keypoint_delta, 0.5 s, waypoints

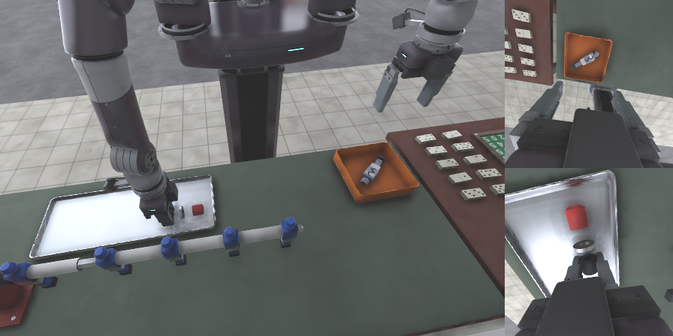R -228 569 304, 0 100 -1, 17 -1 -99, 29. L 320 336 451, 0 100 0, -99 0 -16, 94. Base. Camera 1390, -1 78 63, 100 2 0

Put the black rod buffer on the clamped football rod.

R529443499500500495498501507 L500500500 B500500500
